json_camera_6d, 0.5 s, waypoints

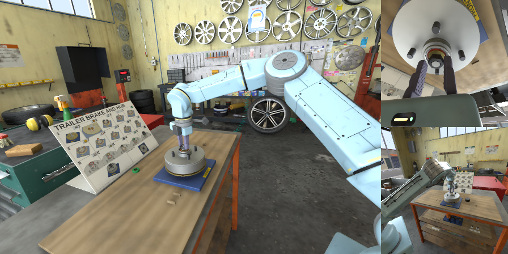R -18 73 684, 7 93 35, 60 24 -76, 32. Base. Camera 451, -8 -93 -36
{"arm": {"position": [-0.018, 0.073, 0.684], "rotation": [0.798, -0.268, 0.539, 0.598, 0.242, -0.764], "gripper": 0.032}, "base": [0.000, 0.000, 0.000]}

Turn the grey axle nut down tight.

{"arm": {"position": [-0.012, 0.069, 0.696], "rotation": [-0.014, -0.352, 0.936, 0.997, -0.076, -0.014], "gripper": 0.032}, "base": [0.000, 0.001, 0.000]}
